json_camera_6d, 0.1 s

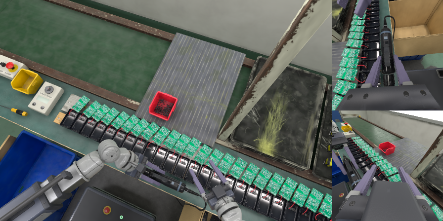R 127 204 798, -36 -60 71, 91 -39 14, 66. L -26 255 857, 66 52 54, -40 85 -34, 34. Camera 987, -3 -38 -92
{"right": {"position": [0.127, 0.204, 0.798], "rotation": [-0.197, -0.700, -0.686, 0.910, -0.391, 0.137], "gripper": 0.066}, "left": {"position": [-0.026, 0.255, 0.857], "rotation": [0.635, -0.008, -0.773, -0.397, 0.855, -0.335], "gripper": 0.034}}

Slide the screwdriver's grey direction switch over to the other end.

{"right": {"position": [0.126, 0.195, 0.774], "rotation": [-0.201, -0.706, -0.680, 0.910, -0.391, 0.137], "gripper": 0.066}, "left": {"position": [-0.026, 0.246, 0.832], "rotation": [0.640, -0.004, -0.768, -0.397, 0.854, -0.335], "gripper": 0.000}}
